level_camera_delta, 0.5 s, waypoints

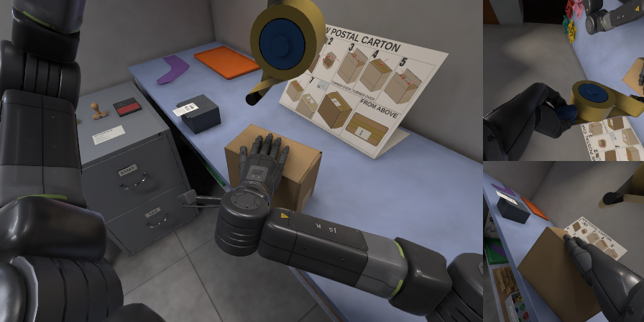R 11 417 357, 11 89 45, 24 -46 85, 30, tips 55 104 74, 27 144 97, 5 154 101, -18 145 97, -40 123 85. L 40 44 411, 46 65 60, -80 1 60, 16, tips 15 -29 124, 21 -60 126, 5 -60 125, -13 -58 122, -28 -54 109. Base. Head 37 39. Camera 1305, -5 70 71, 100 7 0

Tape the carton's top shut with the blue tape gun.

R501514497494499500498t502496505i500494506m500494506r500498502l500497503 L500499500500500500485t504468487i499519493m500510496r500501500l501501500 B500500500 E500500
